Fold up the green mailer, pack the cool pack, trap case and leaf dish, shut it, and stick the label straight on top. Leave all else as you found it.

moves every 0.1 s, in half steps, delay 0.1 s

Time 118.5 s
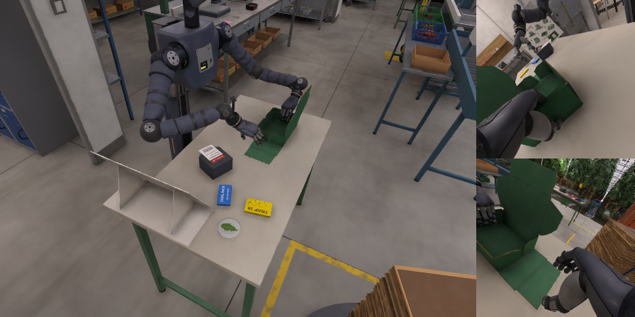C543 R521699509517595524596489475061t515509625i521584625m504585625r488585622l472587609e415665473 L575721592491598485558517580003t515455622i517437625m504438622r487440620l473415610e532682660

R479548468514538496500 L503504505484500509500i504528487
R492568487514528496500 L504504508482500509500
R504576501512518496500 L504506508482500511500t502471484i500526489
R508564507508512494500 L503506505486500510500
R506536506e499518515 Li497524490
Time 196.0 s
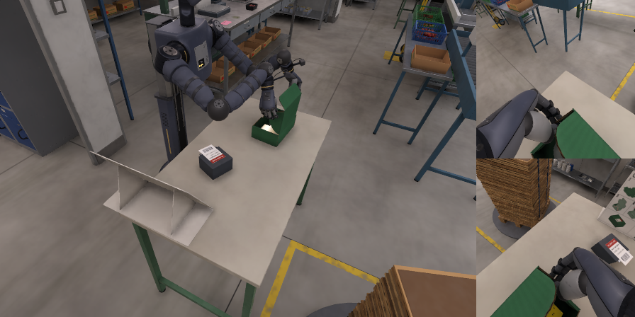C543 R552680534540589520478531407000t516539624i521553625m504552625r488549621l472550609e483650495 L582680583500589455427470439000t515462624i521448625m505449625r487451622l473451609e527677643

R503498503503500499500t501521492i499489496m501494498r500497498 L499498497497500503500t501479491i500509496m500506497r501504498
R505498510508502496500t500507498i499496499m500498499r500499499 L493498489492498506500t500493498i500503499m500502499r500501499e507492504
R508498520515506492500t500499500i500501500m500501500r500501500l500501500 L487496483488494511500t500501500i499499500m500499500r500499500l500499500e511488510
R510496527518506491500t500498500i500501500m500502500r500503500l500503500 L482496479485492512500t500502500i499499500m500498500r500498500l500498500e512488508
R511498525515504492500t499497500i500501499m500503500r500504501l500504500 L484496480488494511500t500504500i499500499m500498499r500496500l500496500e509492505
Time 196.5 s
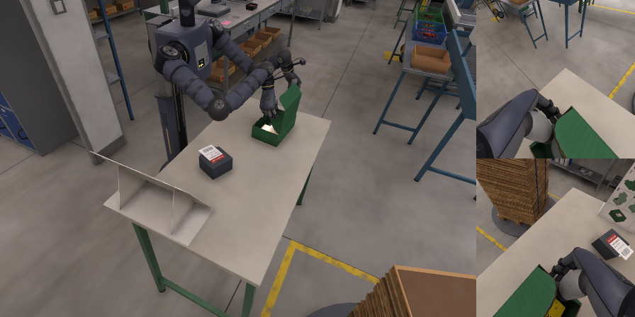C543 R553679536543587524475537410003t517537624i521557626m503554625r488550621l472550609e484651496 L581679581498587451430464438004t515464624i521443626m505446626r487451621l473451609e528676645

R508500509503492497500t499497499i500501498m500504499r500505500l500505500 L495498490495508503500t499504499i500500498m500497499r500495500l499495500e507492511
R504500493493480502500t499489499i500508498m500513500r500514500l500518500 L508500501504520495500t499512500i500491499m500486500r500482500l498482501e506492519
R501500484487474502500t498486499i500511498m500513500 L515500507508526490500t499514500i500490498m500486500l500486501e509490524
R499500483484474503500t499491500i499511499r500510500 L516500510510526489500t500507500i500490498r501488500l500488500
R498500480484474503500t500498501i499507500r500507500l500505500 L515500511511526487500t500501500i500494498r501495500l501493499
